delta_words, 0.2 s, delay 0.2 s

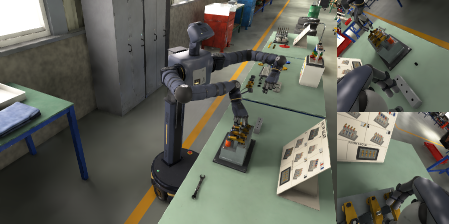R 422 762 1108, 0 100 0, 29 0 -96, 23, tips 15 28 124, 24 66 125, 6 66 126, -10 40 66, -21 39 60. L 703 736 1503, 0 100 0, 62 0 78, 23, tips 15 -27 124, 24 -66 125, 6 -66 125, -9 -40 66, -21 -39 59. Base. Camera 1823, 1 53 85, 100 -3 0

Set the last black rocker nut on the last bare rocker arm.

R right 40 down 1 away 110 ccw 17 open 1t501499500i500500500m500500500r500500500l500500500 L right 1 close 1t500500500i500499500m500499500r500500500l500500500 B500500500
